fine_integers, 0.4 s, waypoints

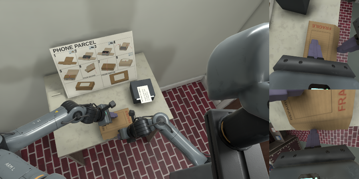R 320 151 836, 1 45 -89, 30 -86 -42, 0. L 419 186 865, 25 -52 -82, -94 -33 -8, 0. Base. Camera 94 155 1826, 45 -7 -89, 1 -100 8
31985,15066,83554,-26524,-3990,-1119,0,41908,18601,86495,22224,-16256,7716,0,0,0,0

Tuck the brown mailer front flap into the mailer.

31984,15046,83460,-26541,-3990,-1104,31,43162,19074,85390,22284,-16247,7715,5,-44,20,5
